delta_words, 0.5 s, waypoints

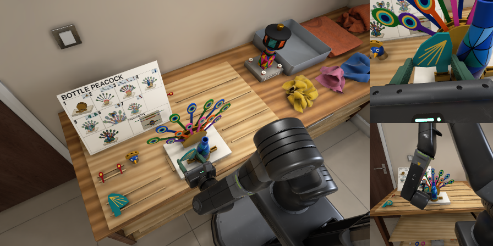R 28 841 358, -46 34 82, 88 4 47, 71. Base. Camera 944, 1 85 53, 100 -2 0

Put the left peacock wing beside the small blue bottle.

R left 2 down 21 away 2 ccw 1 close 3 B500500500
